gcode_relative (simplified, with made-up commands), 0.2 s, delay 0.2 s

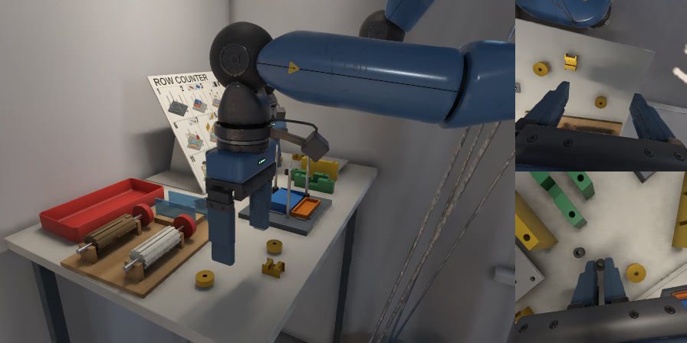R 507 -183 28, -25 15 -96, 50 87 0, 13. L 329 286 94, 0 0 -100, -3 100 0, 88. Base. Camera 129 626 326, 44 -83 -34, -88 -47 2

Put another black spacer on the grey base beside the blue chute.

T1 G91 G1 X-9.5 Y35.6 Z20.7 A-0.1 B0.0 C4.0 S6.1
